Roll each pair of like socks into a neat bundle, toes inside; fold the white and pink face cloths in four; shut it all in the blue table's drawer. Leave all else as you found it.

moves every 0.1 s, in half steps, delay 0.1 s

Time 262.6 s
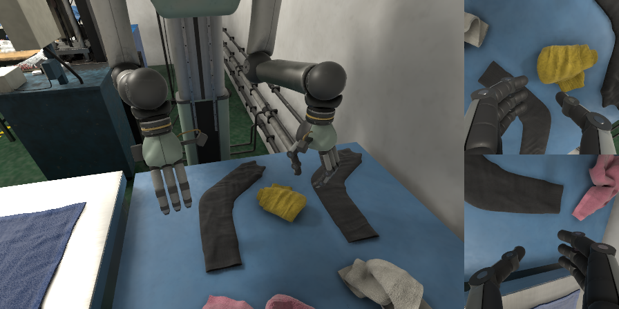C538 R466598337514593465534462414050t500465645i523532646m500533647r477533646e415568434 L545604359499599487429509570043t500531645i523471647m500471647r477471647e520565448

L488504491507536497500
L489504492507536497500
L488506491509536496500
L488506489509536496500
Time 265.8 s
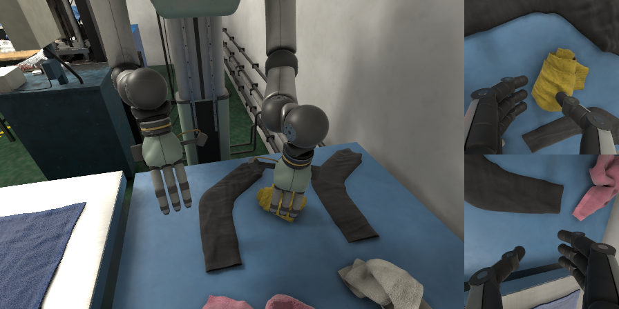C538 R466598337514593465534462414050t500465645i523532646m500533647r477533646e415568434 L529614348498599514528487595043t500531645i523471647m500471647r477471647e534558426

L507504506500508498500e506494491
L505504505500506498500e504496493
Le499496494
hold
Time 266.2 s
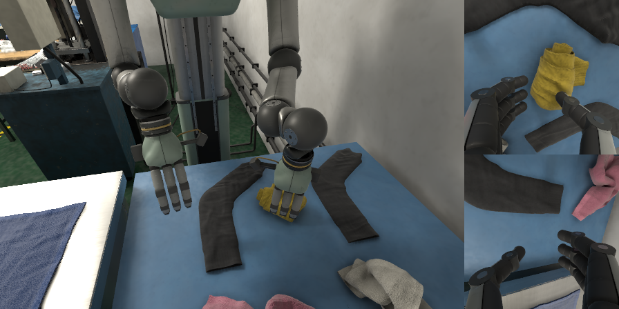C538 R466598337514593465534462414050t500465645i523532646m500533647r477533646e415568434 L530615349500599514533486593043t500531645i523471647m500471647r477471647e536557425

hold
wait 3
L501498504
hold
hold
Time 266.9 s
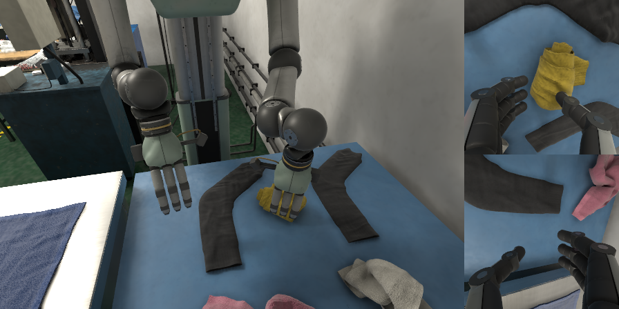C538 R466598337514593465534462414050t500465645i523532646m500533647r477533646e415568434 L530615349501599514533486593043t500531645i523471647m500471647r477471647e536557426

L500500502
L496508499506504499500t500501500i500499500m500499500r500499500
L492518498513508497500
L491524496515510497500
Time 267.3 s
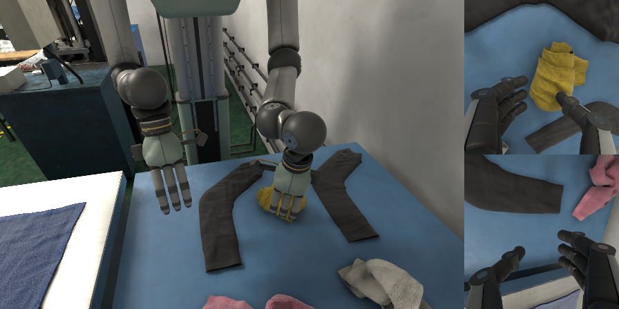C538 R466598337514593465534462414050t500465645i523532646m500533647r477533646e415568434 L530617348502598519536481592043t500531645i523471647m500470647r477470647e534556423

L492524498515510497500
L494524501515508497500
L499524504513504497500
L503524505513502497500
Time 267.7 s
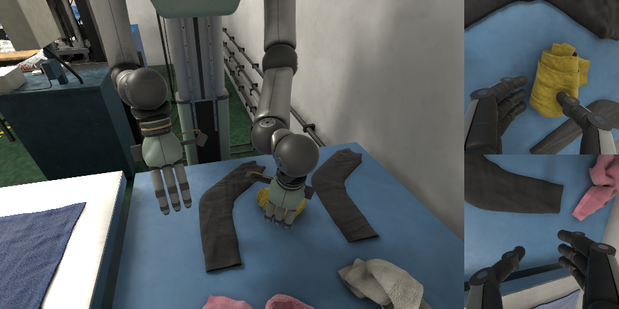C538 R465598337514593465534462414050t500465645i523532646m500533647r477533646e415568434 L528623348506595530540470587044t500531645i523470647m500470647r477470647e529552416

L503522507513500497500
L501512506508500500500
hold
hold
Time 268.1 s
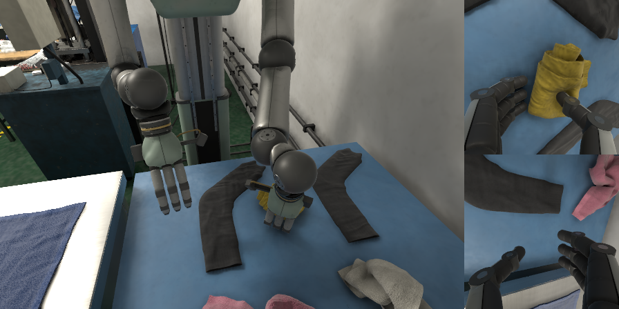C538 R465598337514593465534462414050t500465645i523532646m500533647r477533646e415568434 L529626349507593536540464584044t500532645i523470647m500470647r477470646e527548412

hold
hold
L500500502
hold
hold
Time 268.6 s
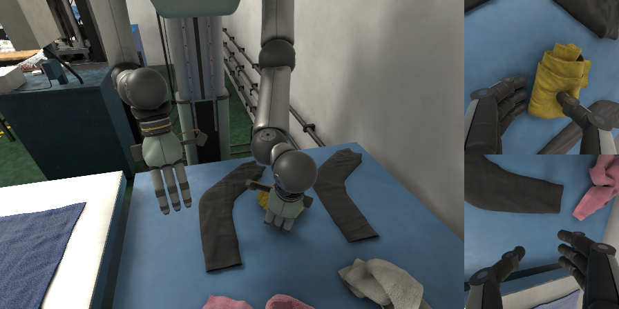C538 R465598337514593465534462414050t500465645i523532646m500533647r477533646e415568434 L529626349507593536540464584044t500532645i523470647m500470647r477471646e527548412

Lr500499501
Lt500496500i500504500m500504500r500503501
L501500506t500493500i500507500m500507500r500506500
L502500509t500489500i500510500m500510500r500509500
L505500507t500488500i500511500m500511500r500511500
L503500507t500487500i500512500m500512500r500512500
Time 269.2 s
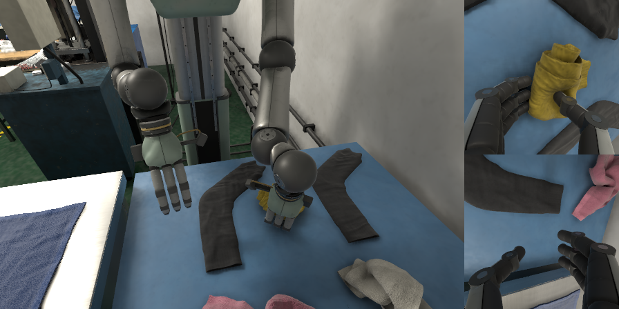C538 R466598337514593465534462414050t500465645i523532646m500533647r477533646e415568434 L529626350507593536540464584028t500524645i523479647m500479647r477479647e527549413

L502502509t500493500i500505500m500505500r500505500
L502502509t500489496i500505498m500506498r500505498
L502502509502500498500t500480491i500510496m500511496r500510496
L504502509t500474487i500514495m500514495r500513495
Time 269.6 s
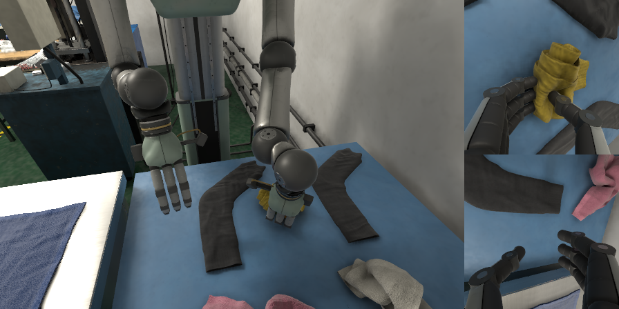C538 R466598337514593465534462414050t500465645i523532646m500533647r477533646e415568434 L530627351507593537540464584012t500515644i523487646m500486646r477487645e528549413

L502502509t500478489
L502504511t500482491i500508497
L504504511i500507497
L504504511502500500500
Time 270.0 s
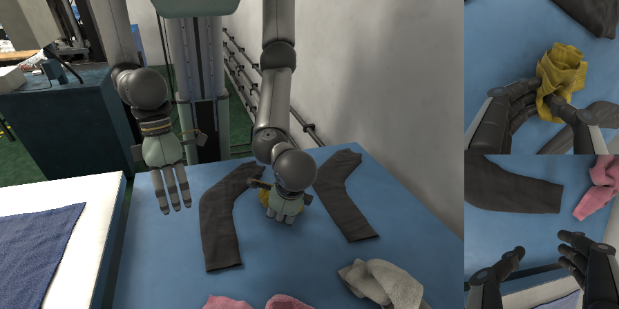C538 R465598337514593465534462414050t500465645i523532646m500533647r477533646e415568434 L530627352507593537540463584007t500510642i523492644m500486646r477493644e529550414

L504504509
L505504507502500500500
hold
hold
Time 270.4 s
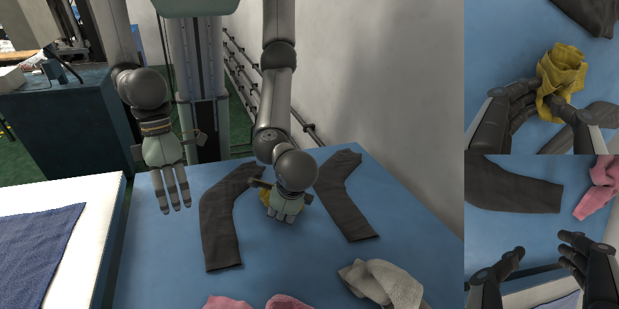C538 R465598337514593465534462414050t500465645i523532646m500533647r477533646e415568434 L530627352507592538540462584007t500510642i523492644m500486646r477493644e529550414

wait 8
Le501504504
Le505510513
hold
Le505510513
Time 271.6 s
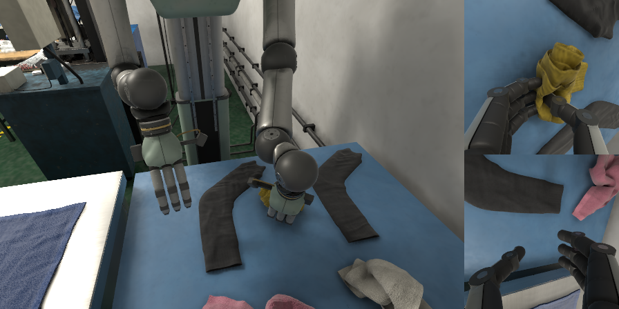C538 R465598337514593465534462414050t500465645i523532646m500533647r477533646e415568434 L530627352507592538540462584007t500510642i523492644m500486646r477493644e530552416

hold
Le504508511
hold
hold
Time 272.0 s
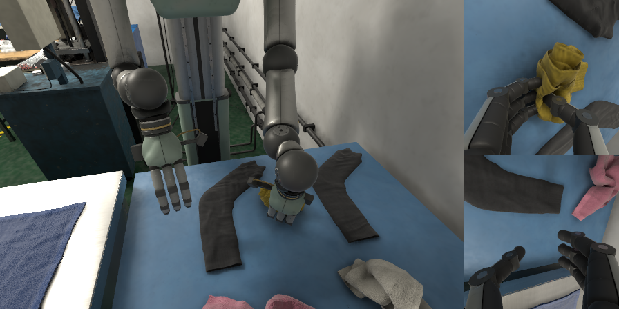C538 R465598337514593465534462414050t500465645i523532646m500533647r477533646e415568434 L530627353507592538540462584007t500510642i523492644m500486646r477493644e531553419

hold
hold
hold
Le504494491
Le505488485
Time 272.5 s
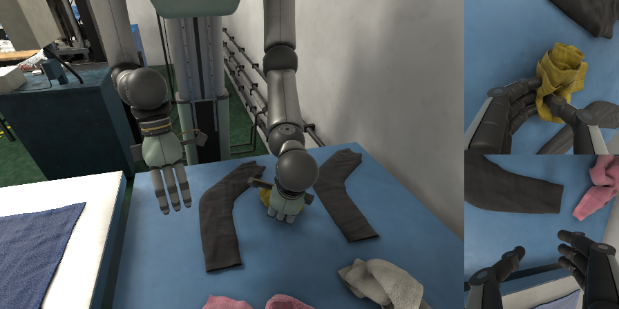C538 R465598337514593465534462414050t500465645i523532646m500533647r477533646e415568434 L530627353507592538540462584007t500510642i523492644m500486646r477493644e531553418

Le508486479
L501500504494500499500e506494493
L501490506482498500500e502514521
L501482506473496502500e498534549
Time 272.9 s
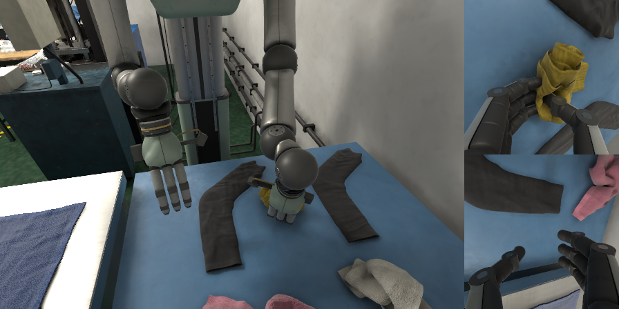C538 R465598337514593465534462414050t500465645i523532646m500533647r477533646e415568434 L530626352507594533539467586007t500510642i523492644m500486646r477493644e531554420

L500478508471496504500i500507497m500513495e514546581
L503478507469494504500e500546588
L502482509468494506500r500505498e465524550
L501484506470496508500
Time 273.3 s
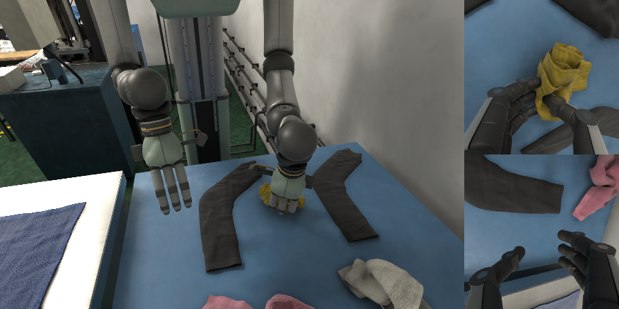C538 R466597337514593465534462414050t500465645i523532646m500533647r477533646e415568434 L531622353503599514536486592006t500509642i523492644m500486646r477493643e531562435

L500486510465496511500
L503484517458494514500i500508497
L502484519461494512500t500484492m500514495
L501486515469496510500
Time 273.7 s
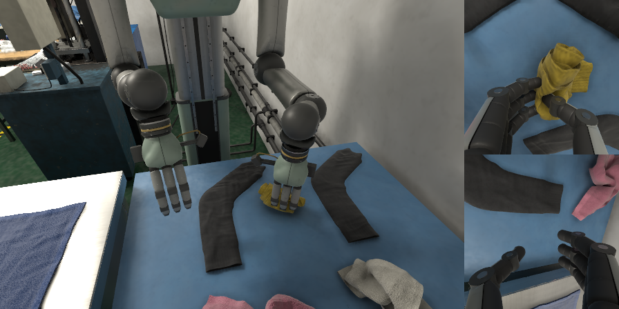C538 R466598337514593465534462414050t500465645i523532646m500533647r477533646e415568434 L531620354496599489533512594006t500509642i523492644m500485647r477494643e527566446

L500488508472496508500
L501490504471496510500
L501494504471498510500t500486493i500507497r500504499
L503494507471498512500
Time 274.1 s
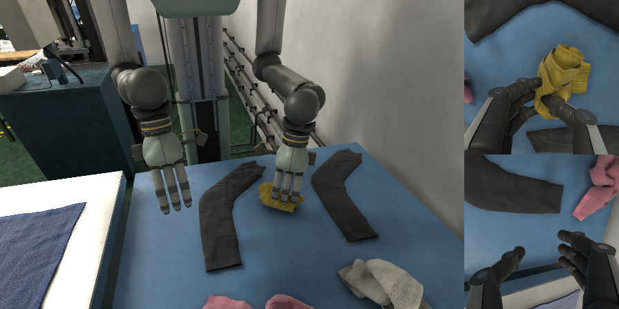C538 R466598337514593465534462414050t500465645i523532646m500533647r477533646e415568434 L531618354489594468529533590006t500508642i523492645m500485647r477494643e527568459

L502494509471498512500m500514495
L502494511473498513500t500487494i500506498e512502552
L500496510473498513500t500488494r500503499
L500496508471498512500t500489495m500514495
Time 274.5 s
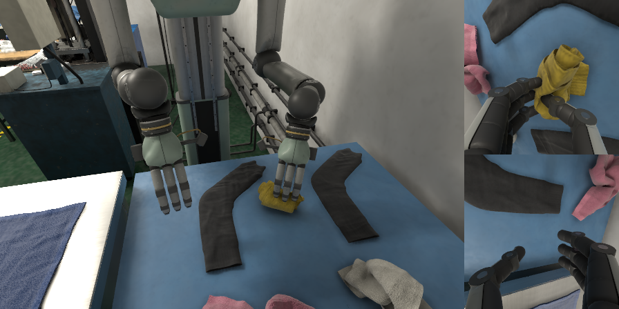C538 R466598337514593465534462414050t500465645i523532646m500533647r477533646e415568434 L531616356482584450524554581006t500508642i523492645m500484647r477494644e529568470

L503496507471498512500m500513495
L503496507471498512500t500490496i500505498r500502499
L500496508471498512500t500491496m500512496
L500498508473498513500
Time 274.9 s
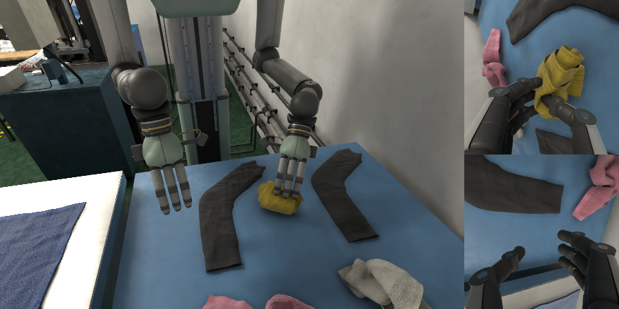C538 R466598337514593465534462414050t500465645i523532646m500533647r477533646e415568434 L532615356476570433517571568006t500508642i523492645m500484647r477494644e528567480

L500502510471498512500t500492497i500504499r500501500
L500504510469498510500t500493497m500511496
L500504510469498510500t500494498i500503499
L502506511471498510500m500510497r500501500
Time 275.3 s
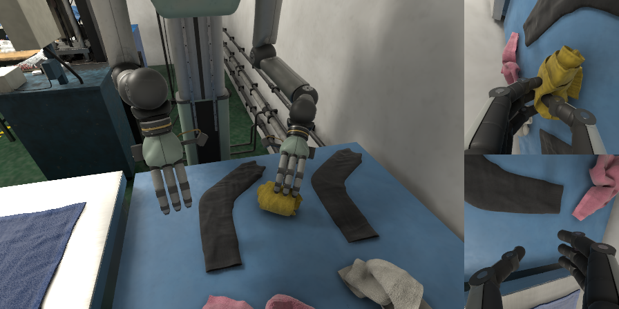C538 R466598337514593465534462414050t500465645i523532646m500533647r477533646e415568434 L532616358472551419509585551006t500508642i523492646m500485648r477493645e526566486

L502506511471498510500t500495498
L500506508469498510500t500496499i500502499
L500506508469498510500t500497499m500509497r500500501
L500506510471498510500t500498499m500508497
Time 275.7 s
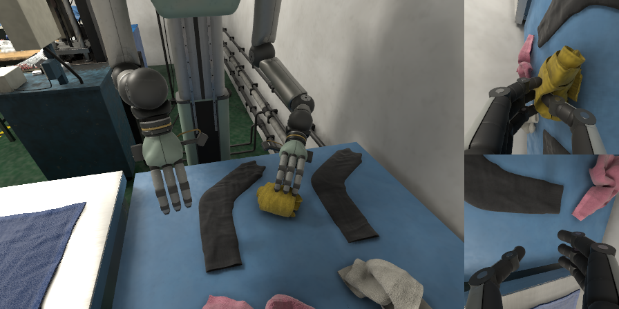C538 R466598337514593465534462414050t500465645i523532646m500533647r477533646e415568434 L532617359470531410502595532006t500509643i523492646m500485648r477493645e526566488

L500506510471498510500t500498500i500501500r500499500
L500504508476500509500t500499500m500507498r500499500
L501500504487500505500t500500501i500500501m500506498
Lr500499500
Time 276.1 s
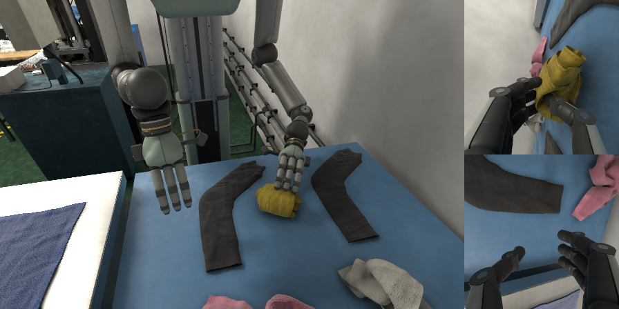C538 R466598337514593465534462414050t500465645i523532646m500533647r477533646e415568434 L533618361469514406496599516006t500510644i523492646m500486648r477492646e528566486

hold
Lt500499500
Lm500504499
Lt500499500
Lr500500501
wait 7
L501504506505500497500
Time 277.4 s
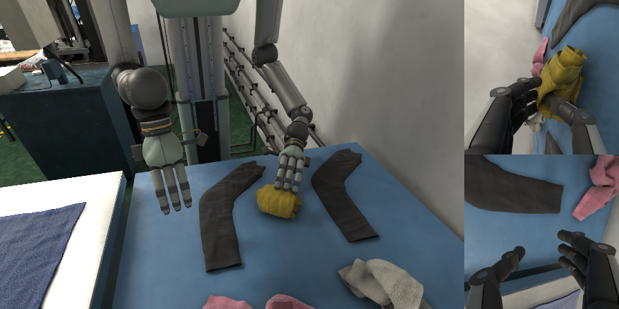C538 R466598337514593465534462414050t500465645i523532646m500533647r477533646e415568434 L532618361469514406496599516007t500512645i523492647m500488647r477491647e528566486

L502508511511500494500
L503510513516500493500e490498510
L503510513516500491500e490498510
L503510513519500490500e489496512
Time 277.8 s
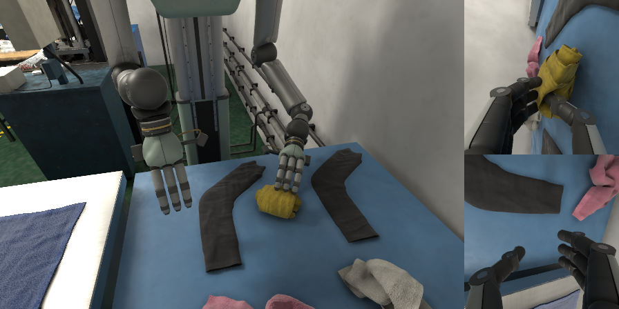C538 R466598337514593465534462414050t500465645i523532646m500533647r477533646e415568434 L533620363470523408500597524007t500512645i523492647m500488647r477491647e526566489

L503508513521500490500
L503506513523498488500
L502508511523498488500
L502508511525498487500m500503499
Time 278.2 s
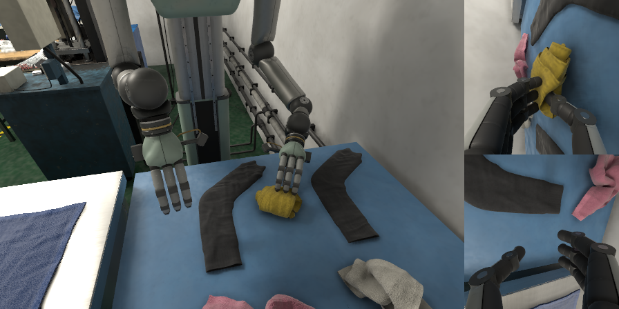C538 R466598337514593465534462414050t500465645i523532646m500533647r477533646e415568434 L534622365473540412507592540007t500512645i523492647m500488647r477491647e524564492

L502506511523500488500
L500502508514500493500
hold
hold
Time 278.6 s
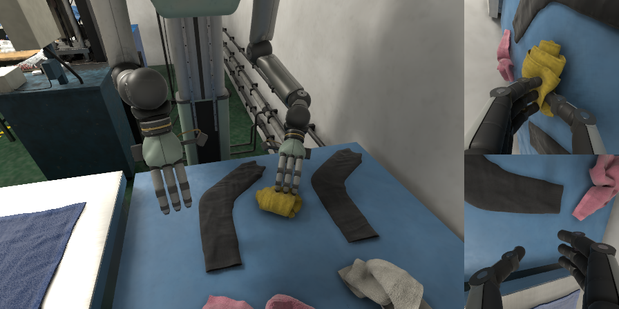C538 R466598337514593465534462414050t500465645i523532646m500533647r477533646e415568434 L534624367477553418513585551007t500512646i523492647m500488647r477491647e523564493

hold
hold
L498500500
L498502500
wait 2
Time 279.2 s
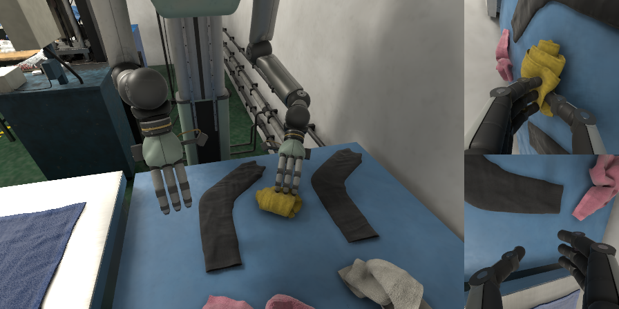C538 R466598337514593465534462414050t500465645i523532646m500533647r477533646e415568434 L534625366476553418513585551007t500512646i523492647m500488647r477491647e523564492

hold
L501496506507500497500t500499499i500499500m500502499r500499500
L502496511515500495500t500504500i500494500m500497500r500495500
L501498513520500494500t500509500i500489500m500492500r500490500
L503498515519500496500t500510500i500489500m500491500r500489500
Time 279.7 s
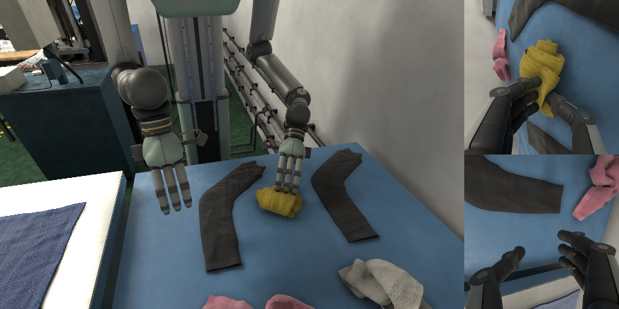C538 R466598337514593465534462414050t500465645i523532646m500533647r477533646e415568434 L535624368478559422515581557009t500514645i523489647m500487647r477489647e523564493

L503498517515500495500t500508499m500492499
L503496517513500495500m500496499
L503494517511500494500i500498500
L505494517511498494500t500501500
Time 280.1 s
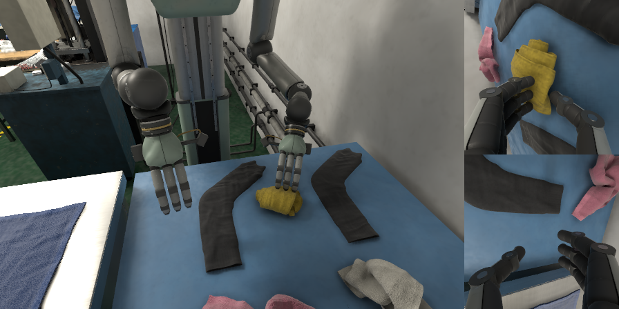C538 R466598337514593465534462414050t500465645i523532646m500533647r477533646e415568434 L535624371480568430518573566026t500522645i523480647m500479646r477479647e524564494

L505490517509498496500
L501486515507500497500
L501484513507500497500
L503484513507500495500
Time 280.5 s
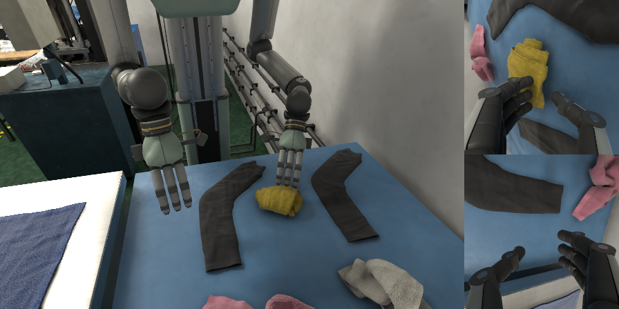C538 R466598337514593465534462414050t500465645i523532646m500533647r477533646e415568434 L536622374483573434519568571027t500523645i523479647m500479646r477479647e524563496

L503484513507500495500
L501484513507498497500
L501482513507498497500
L502482511507500495500
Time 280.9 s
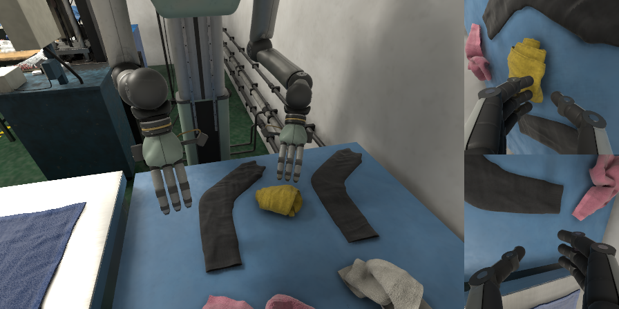C538 R466598337514593465534462414050t500465645i523532646m500533647r477533646e415568434 L537619377485577438521563575027t500523645i523479647m500479646r477479647e524563497

L500480508509500496500
L499480504511498496500
L500480502511496496500
L499480504509498496500
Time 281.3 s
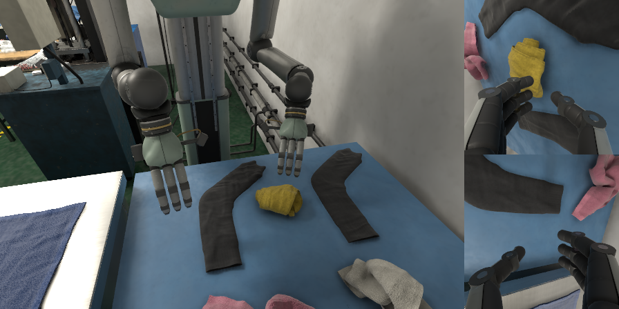C538 R466598337514593465534462414050t500465645i523532646m500533647r477533646e415568434 L538615378488582444522557579027t500523645i523479647m500479646r477479647e524563495

L499478504509498496500
L499478504511498496500
L499480504511496496500
L501482504509496496500
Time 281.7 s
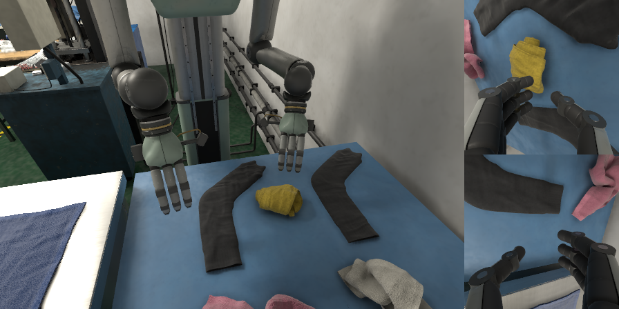C538 R466598337514593465534462414050t500465645i523532646m500533647r477533646e415568434 L538611379492586450522550584027t500523645i523479647m500479646r477479647e523564492

L499488504
L500494502502500500500
hold
hold
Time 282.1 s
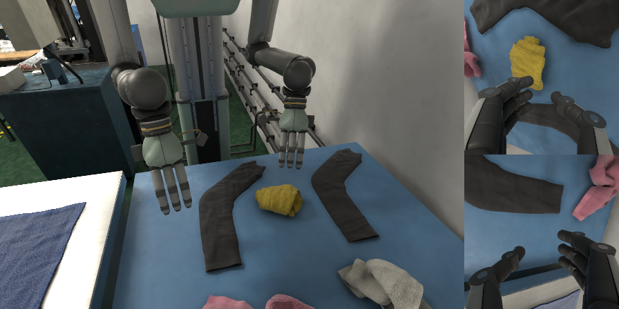C538 R466598337514593465534462414050t500465645i523532646m500533647r477533646e415568434 L538609379493588453521547585027t500523645i523479647m500479646r477479647e520565489

B500500499
B498503492
B494509477
B489516461
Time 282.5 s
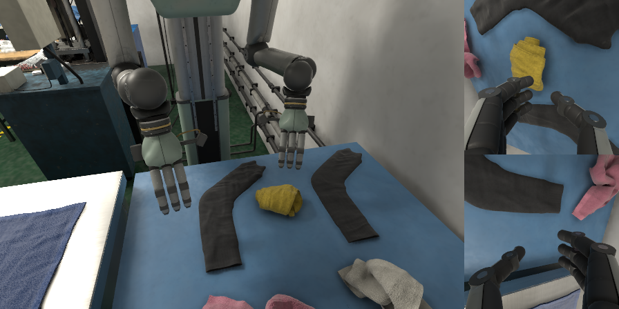C538 R464598337513593465533463413050t500465645i523532646m500533647r477533646e415568437 L537609379493588453523547585027t500523645i523479647m500479646r477479647e522565489

L503498507 B485521448
B483525439
B482527432
B482528429
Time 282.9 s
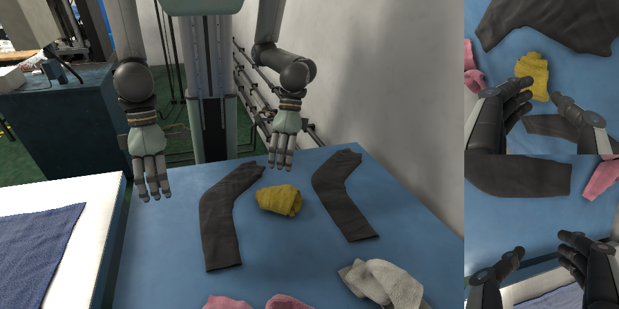C538 R450598348507593463518462409050t500465645i523532646m500533647r477533646e419568456 L529609377485588455536547580027t500523645i523479647m500479646r477479647e533565488

B482527433
B484524440
B487520449
B490515462
